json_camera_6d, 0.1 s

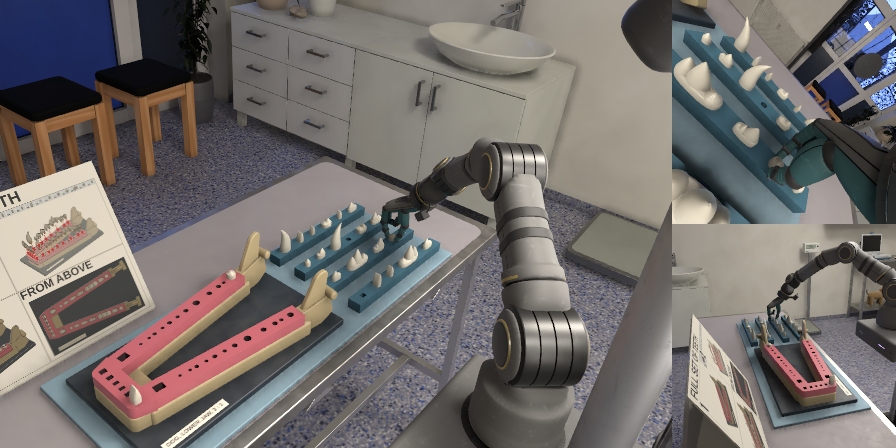R 129 25 1375, -7 84 54, -77 -39 50, 5, tips 13 28 105, 13 54 106, 6 37 58. Base. Camera 1608, 7 -84 -54
{"arm": {"position": [0.129, 0.025, 1.375], "rotation": [-0.633, 0.382, -0.673, -0.771, -0.390, 0.503], "gripper": 0.005, "thumb": [0.013, 0.028, 0.105], "index": [0.013, 0.054, 0.106], "middle": [0.006, 0.037, 0.058]}, "base": [0.000, 0.000, 0.000]}

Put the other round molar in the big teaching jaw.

{"arm": {"position": [0.129, 0.022, 1.373], "rotation": [-0.632, 0.382, -0.674, -0.771, -0.390, 0.503], "gripper": 0.000, "thumb": [0.013, 0.037, 0.103], "index": [0.015, 0.045, 0.104], "middle": [0.006, 0.037, 0.056]}, "base": [0.000, 0.000, 0.000]}
